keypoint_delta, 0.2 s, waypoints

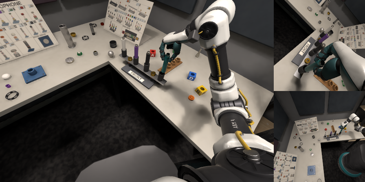R 147 328 424, 0 100 1, -78 -1 62, 14, tips 15 30 124, 24 59 126, 6 59 125, -10 43 56, -22 42 51. Base. Head -18 48. Camera 542, 3 81 58, 100 -3 0

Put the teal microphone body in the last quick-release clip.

R501502503484500504506500487t502516495i498490497m501492496r500500500l500500500 B500500500
